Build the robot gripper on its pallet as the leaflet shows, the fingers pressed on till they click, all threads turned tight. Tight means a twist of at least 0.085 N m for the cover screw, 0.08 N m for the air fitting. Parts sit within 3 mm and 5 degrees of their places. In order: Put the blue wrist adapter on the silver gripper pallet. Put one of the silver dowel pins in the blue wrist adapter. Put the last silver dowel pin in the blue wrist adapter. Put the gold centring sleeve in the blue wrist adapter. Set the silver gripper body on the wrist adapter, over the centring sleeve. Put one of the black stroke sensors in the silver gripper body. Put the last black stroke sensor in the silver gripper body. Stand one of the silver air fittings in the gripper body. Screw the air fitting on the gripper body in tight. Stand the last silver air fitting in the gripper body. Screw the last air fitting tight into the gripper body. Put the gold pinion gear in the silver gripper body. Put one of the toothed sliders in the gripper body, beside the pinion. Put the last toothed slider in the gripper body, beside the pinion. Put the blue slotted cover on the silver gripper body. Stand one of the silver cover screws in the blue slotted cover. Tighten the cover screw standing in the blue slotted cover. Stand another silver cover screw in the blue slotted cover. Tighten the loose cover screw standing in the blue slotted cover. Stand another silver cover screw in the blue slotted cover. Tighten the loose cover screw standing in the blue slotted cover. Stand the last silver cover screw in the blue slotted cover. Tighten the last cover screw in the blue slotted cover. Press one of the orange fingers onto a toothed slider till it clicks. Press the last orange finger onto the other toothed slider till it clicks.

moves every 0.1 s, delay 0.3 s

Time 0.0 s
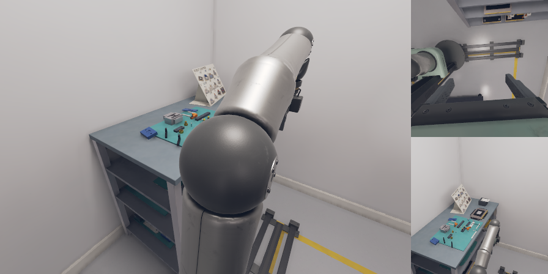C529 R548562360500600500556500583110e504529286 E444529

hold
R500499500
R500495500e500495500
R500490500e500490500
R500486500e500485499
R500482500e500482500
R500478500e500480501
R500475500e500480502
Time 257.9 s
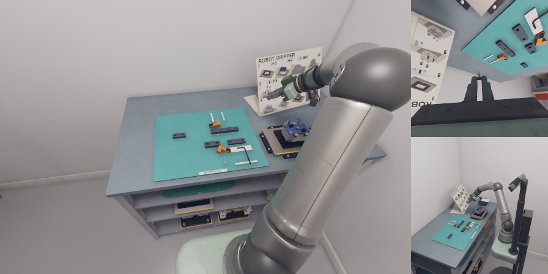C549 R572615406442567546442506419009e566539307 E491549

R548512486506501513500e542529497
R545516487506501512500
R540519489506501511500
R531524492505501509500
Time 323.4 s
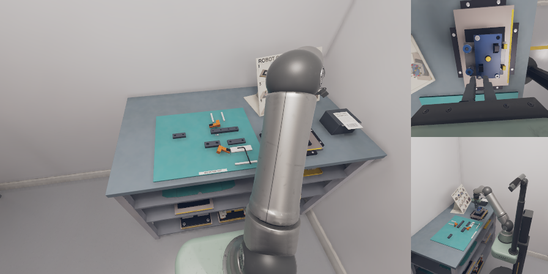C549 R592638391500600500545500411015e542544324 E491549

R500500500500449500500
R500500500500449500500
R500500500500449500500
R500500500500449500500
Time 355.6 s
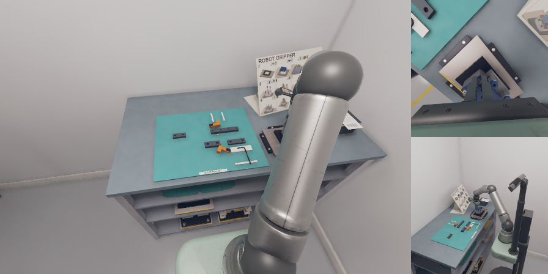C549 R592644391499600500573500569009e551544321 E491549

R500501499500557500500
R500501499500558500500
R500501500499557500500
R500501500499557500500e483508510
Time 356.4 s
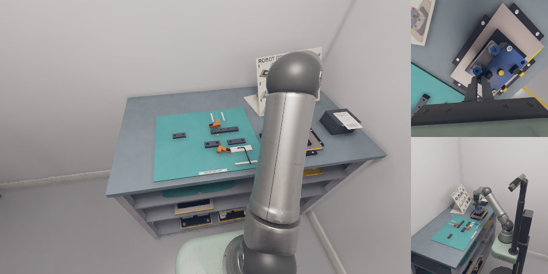C549 R592644391500600500563500422009e538547328 E491549

R500501500500554500500
R500501500500548500500e485510509
R500501500500535500500
R500501500500516500500
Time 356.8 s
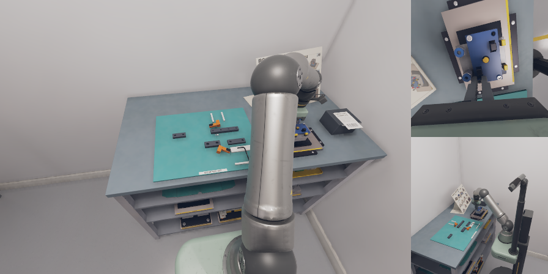C549 R592644391500600500471500404009e532551332 E491549

hold
hold
R500501500500500500510
R500501500500500500506
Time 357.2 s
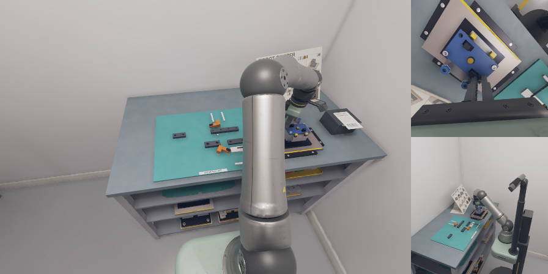C549 R592644391500600500443500418009e530553334 E491549

R500500500500499500500
R500497500500493500500
R500492500500485500500
R500490500500472500500
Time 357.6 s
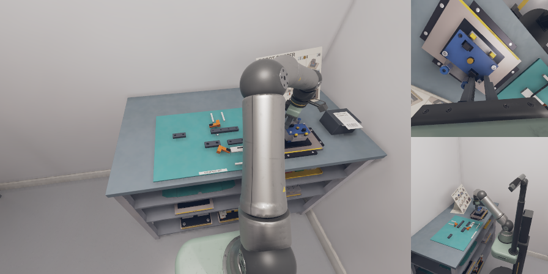C549 R592644391500600500443500418015e530553333 E491549

R500491500500461500500
R501494500500454500500
R500497500500450500500
R500499500500449500500
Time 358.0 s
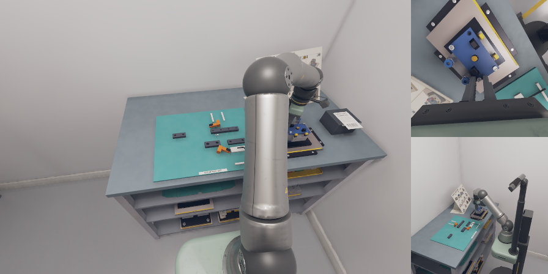C549 R592640391500600500480500402015e532549330 E491549

R500500500500449500500
R500500500500449500500
R500500500500449500500e510496494
R500500500500449500500
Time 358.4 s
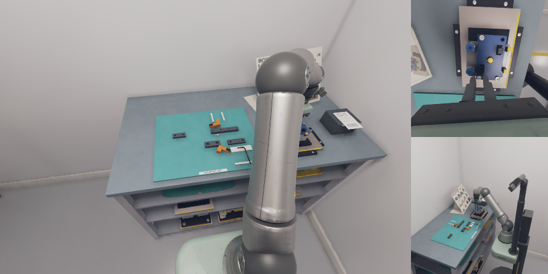C549 R592639391500600500546500411015e538546327 E491549

R500499500500449500500
R500499500500450500500
R500500500500449500500
R500500500500449500500
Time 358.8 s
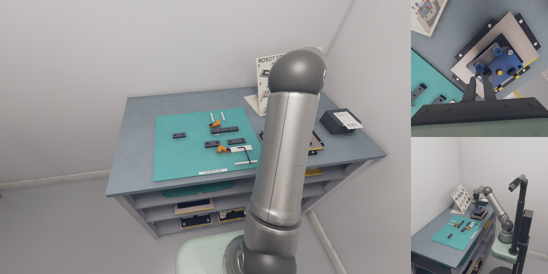C549 R592639391500600500598500479015e543544323 E491549

R500500500500449500500
R500500500500449500500
R500500500500449500500
R500500500500450500500
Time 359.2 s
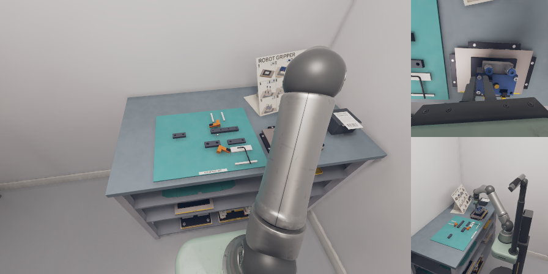C549 R592639391500600500584500554015e549542321 E491549

R500501500500449500500e509499496
R500504500500451500500
R500507500500454500500
R501509500500464500500
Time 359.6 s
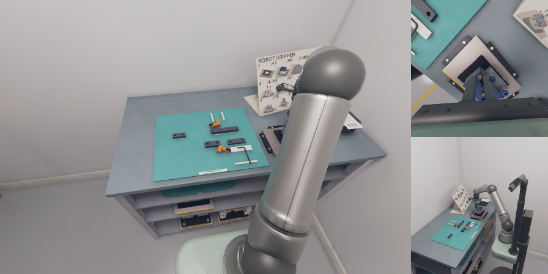C549 R592639391500600500531500595015e554542318 E491549

R500509500500474500500
R500506500500483500500
R500503500500490500485
hold
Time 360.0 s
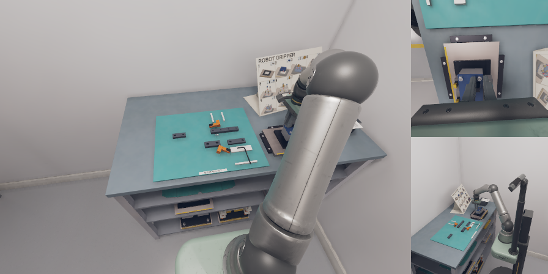C549 R592642391500600500470500596015e558543317 E491549

hold
R500500500500500500500
R500500500500503500500
R500501500500518500500
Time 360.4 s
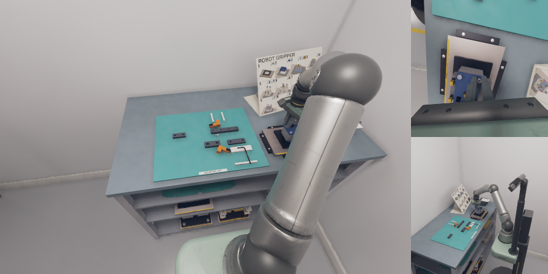C549 R592643391500600500458500591009e559543317 E491549

R500501500500536500500
R500501500500548500500
R500501500500554500500
R500501500500557500500
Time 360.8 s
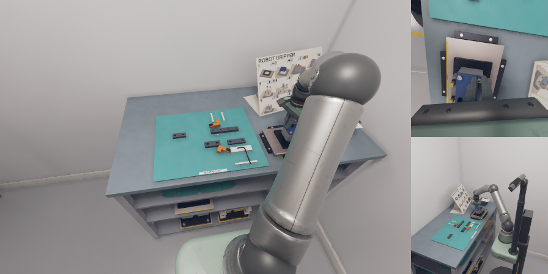C549 R592643391500600500476500597009e557543318 E491549

R500501500500558500500
R500501500500557500500e483503509
R500501500500557500500
R500502500499557500500
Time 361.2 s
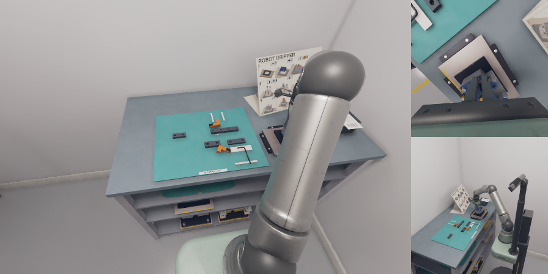C549 R592644391500600500556500583009e552543321 E491549

R500502500499557500500
R500502500500558500500
R500502500500558500500
R500502500500558500500
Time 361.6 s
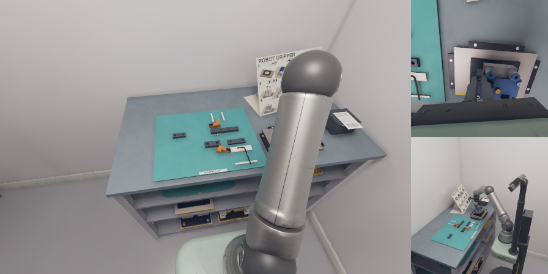C549 R592643391500600500600500499009e545545325 E491549

R500502500499557500500
R500502500499557500500e483509511
R500502500500558500500
R500502499500558500500
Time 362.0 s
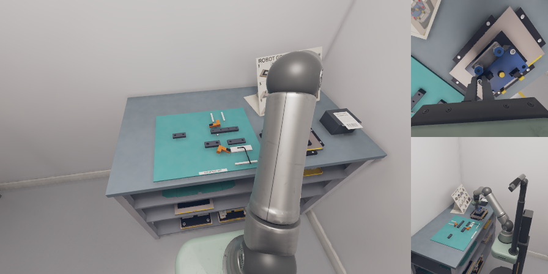C549 R592644391500600500571500430009e539547328 E491549

R500502499499557500500
R500502500499552500500
R500502500500543500500
R500502500500525500500
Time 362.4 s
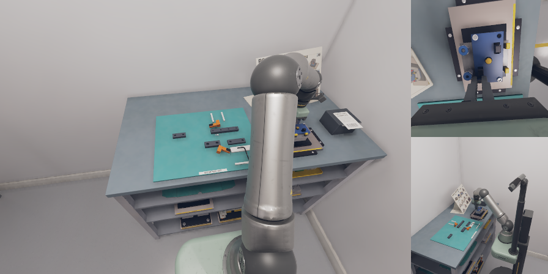C549 R592644391500600500481500402010e532551332 E491549

R500502499500509500500
hold
hold
R500502500499499500510
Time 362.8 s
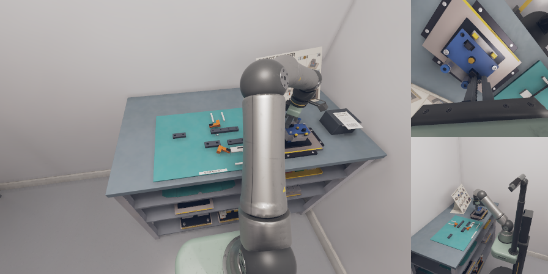C549 R592644391500600500443500418009e529553334 E491549

R500502500499499500505
hold
hold
R500497499
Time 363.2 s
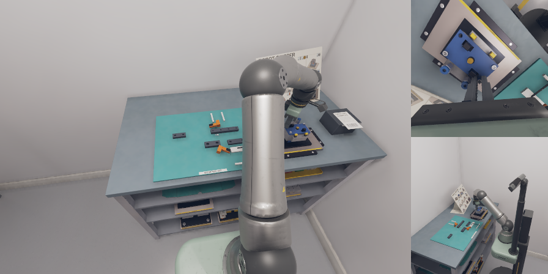C549 R592644391500600500443500418018e529553334 E491549

R500487499e497497497
R495479500500497500500
R485476501500491500500
R472479501500482500500
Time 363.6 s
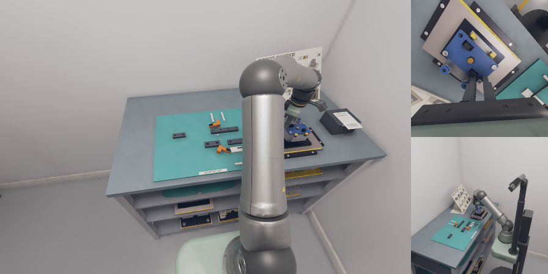C549 R592642391500600500443500418013e529552333 E491549

R460486500501473500500
R452492501501467500515
R449494501500465499500
R448496501500465499500
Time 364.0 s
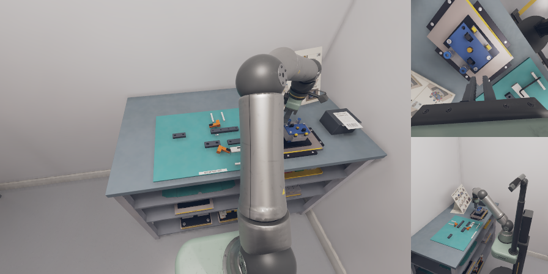C549 R583633391500600500460500408013e523545326 E491549

R448498500500465500500
R449500501500464500500
R448501501500464499500
R448503500500465499500e486495489
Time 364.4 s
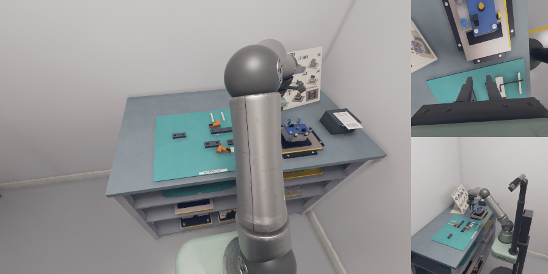C549 R560631391501600501513501401028e517538317 E491549

R449505501500465499500
R450510501500465499500
R452515501500465500500
R457521501499467500500
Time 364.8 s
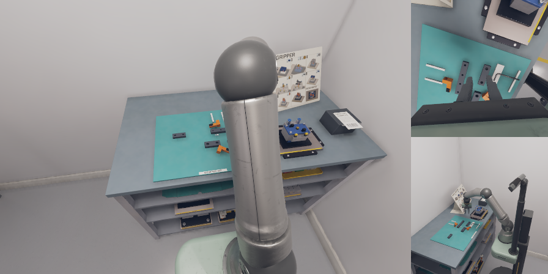C549 R537632392501600502563501422028e511536311 E491549

R466527501500470499500
R477530500500474499500
R487530500500480500500
R494529500500487500500
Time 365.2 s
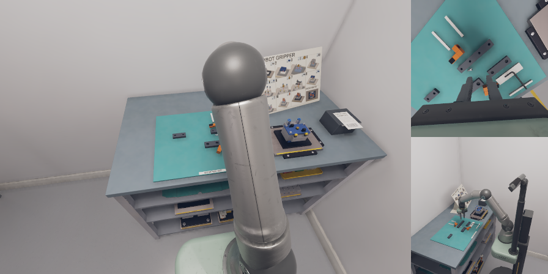C549 R517640392501600502593499464028e508538312 E491549

R498524500500493500500
R500516500
R500507500
hold
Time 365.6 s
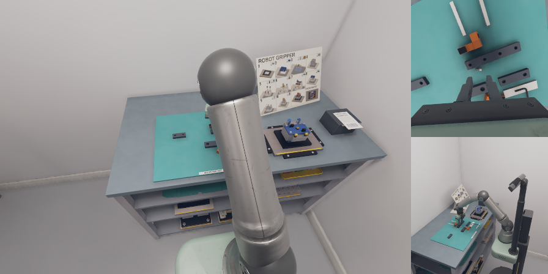C549 R512654392502600502600499491028e507542318 E491549

hold
hold
R501506501501499499500
R501512501503498499500
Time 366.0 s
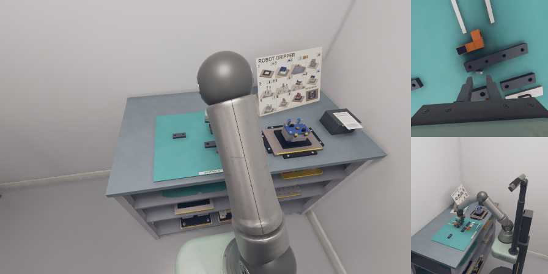C549 R512655392501600503600499492028e507542318 E491549

R500514501
R501512501501499499500
R500510501
R499508500
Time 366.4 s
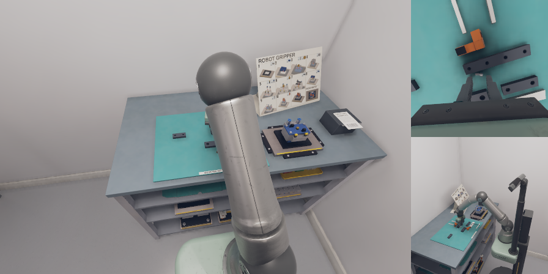C549 R512660393502600505600498493028e506544320 E491549

R500504500
hold
hold
R500500500500500500472
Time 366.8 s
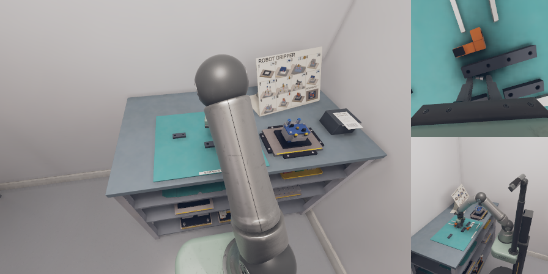C549 R512663393503600505600497494029e505545321 E491549

hold
hold
hold
R500497500
R500492500
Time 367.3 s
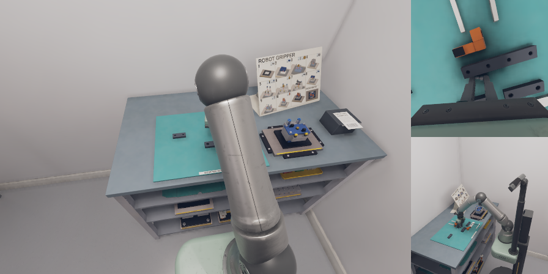C549 R512663393503600505600497494018e505545321 E491549

R500487500
R500485500
R500488500
R500494500
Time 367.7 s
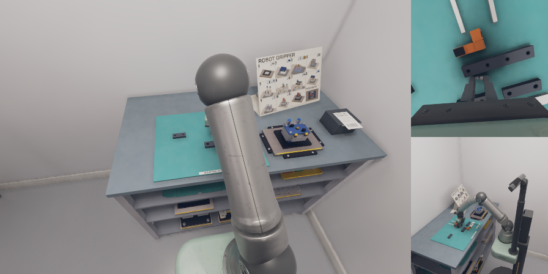C549 R512660393503600505600497494018e506544320 E491549

hold
hold
R509493502500514501500
R518487503500528501500
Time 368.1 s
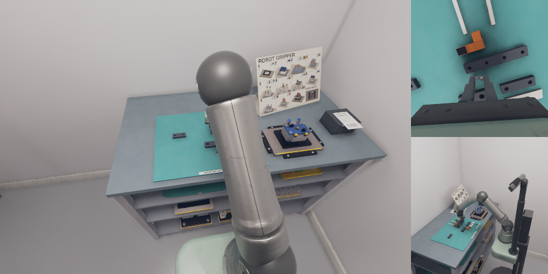C549 R512656393503600505600497494018e506542318 E491549

R523489503499534501500e496502500
R524495503499537501500e495505504
R525499504499538501500e497507507
R527499503500538501500e498507508
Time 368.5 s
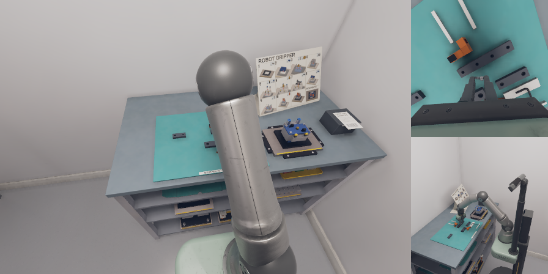C549 R520652394503600503589498454018e506542318 E491549

R527501503500538500500
R526501504500538500500
R526502504499538500500
R527503503499538500500
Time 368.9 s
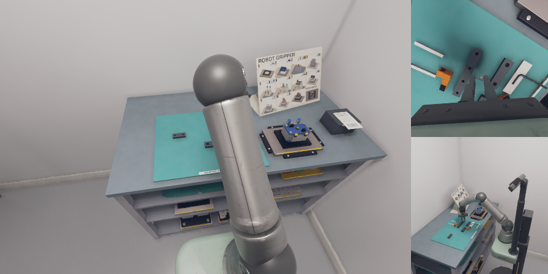C549 R532652395504600501548499412018e504546321 E491549

R526505503500538499500
R525506503500538499500
R523509503499537499500
R520513503499534498500
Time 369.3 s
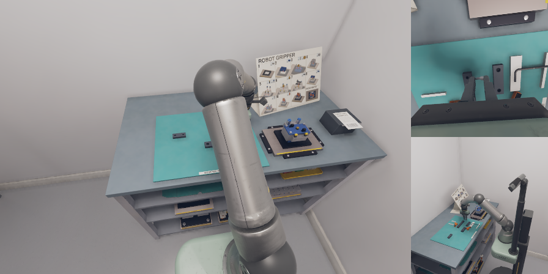C549 R543654397503600498491498400017e504551327 E491549

R512515502500524498500
R505515501501514499500
R503512500500506500500
R501509500
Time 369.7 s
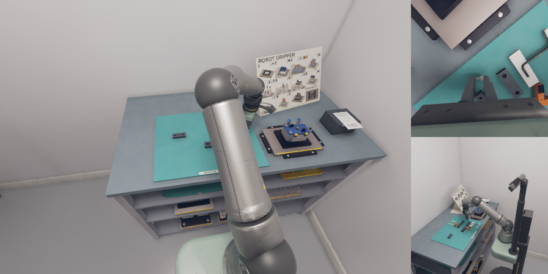C549 R550659398504600495451498413017e504558333 E491549

R500505500500500500500
hold
hold
hold
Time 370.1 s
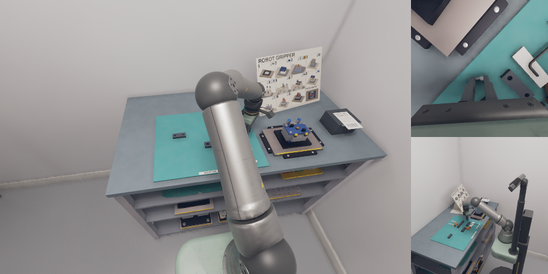C549 R551663398504600495447498416017e504561335 E491549

R500500500500500500510
R500500500500500500508
hold
hold
R500496500500498500500
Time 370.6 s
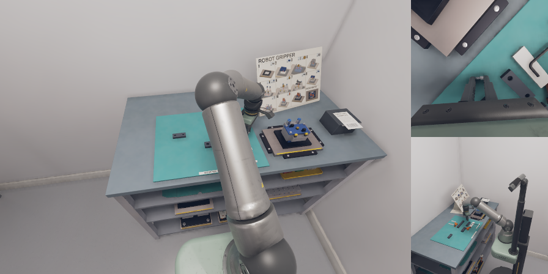C549 R551663398504600495447498416025e504561335 E491549

R500489500500494500500
R500486500501486500500e501491493
R500488500501475501500e504488492
R500491500501468501500
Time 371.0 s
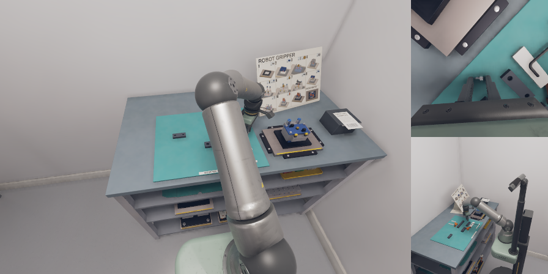C549 R551661398504600495450498413025e505559334 E491549

R500492500502466500500
R499492499502466499500
R500491499501466499500
R500492499501466499500
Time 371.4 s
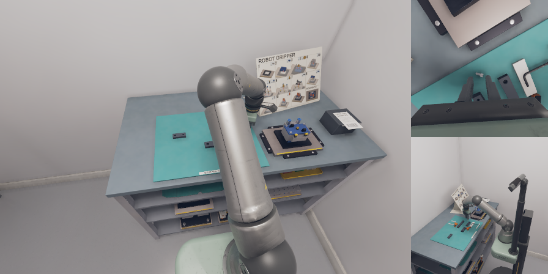C549 R551657398504600499486499401025e508553330 E491549

R500492498501466499500
R499493496501466498500
R499496494501466498500
R499502494501471498500
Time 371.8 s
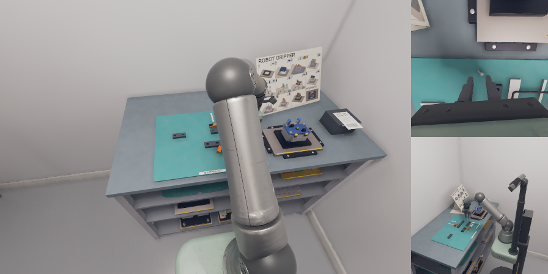C549 R551652397505600504544501410025e513547326 E491549

R500509496500480498500
R500510498500490499500
R500505499500496500500
hold
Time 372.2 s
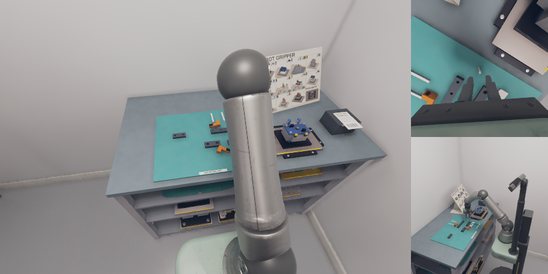C549 R550653395506600508577500436025e517543323 E491549

hold
hold
R500507500500498500500
R501514501500495500500
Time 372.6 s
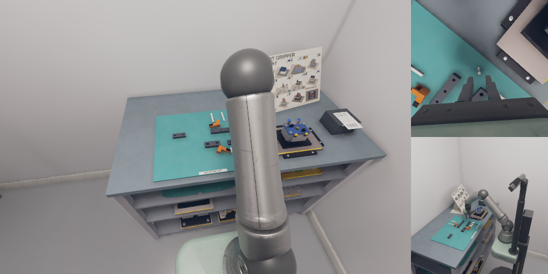C549 R550655395506600508579500439025e517543323 E491549

R501516501501495500500
R501513501501497499500
R500510500
R500508500
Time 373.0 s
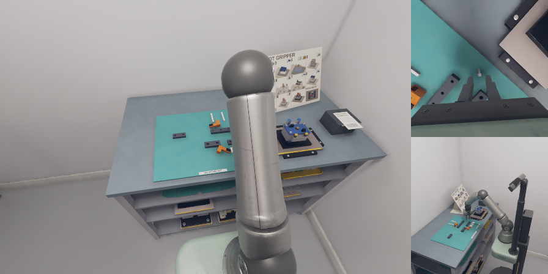C549 R551659395505599509583500443025e518545325 E491549

R501505500
hold
R500500500
R500499500500500500475
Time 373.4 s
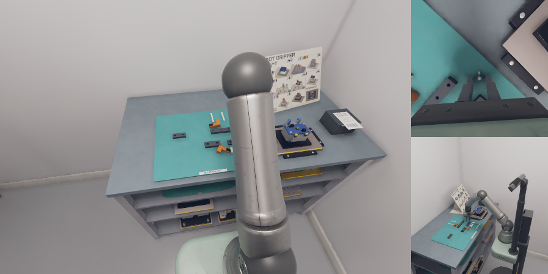C549 R551663395506599509583500444025e518547327 E491549

hold
R500500500
hold
R500499500
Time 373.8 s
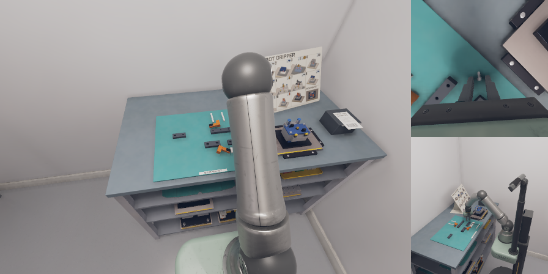C549 R551663395506599509583500444009e519547327 E491549

R500495500
R500489500
R500486500e497495494
R500486500e497495494
R500490500e498497496
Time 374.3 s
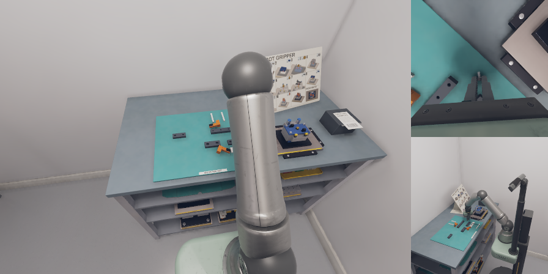C549 R551660395506599509583500444009e518545325 E491549

hold
hold
hold
R500487500501503504500
